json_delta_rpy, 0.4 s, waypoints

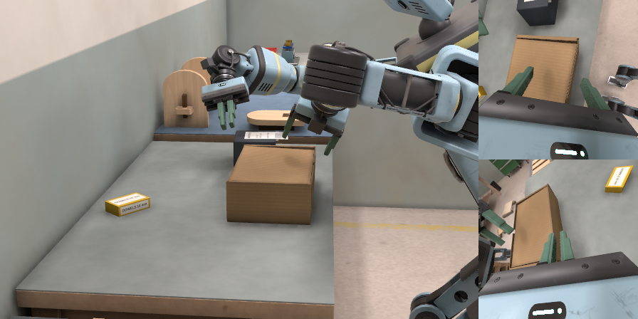R 612 -13 152, -21 79 -57, 96 7 -26, 10. L 413 49 131, 35 -51 -79, -93 -7 -37, 92. Base. Camera 252 1642 548, 19 -94 -28, -98 -19 -1

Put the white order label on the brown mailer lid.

{"right": {"position": {"x": -3.2, "y": -0.9, "z": 2.0}, "rotation": {"roll": 0.0, "pitch": -0.2, "yaw": 0.0}}, "left": {"position": {"x": -3.3, "y": -0.5, "z": 1.3}, "rotation": {"roll": 0.0, "pitch": -0.2, "yaw": 0.0}}, "base": {"forward": -61.6, "left": 3.2, "turn_left": -5.9}}
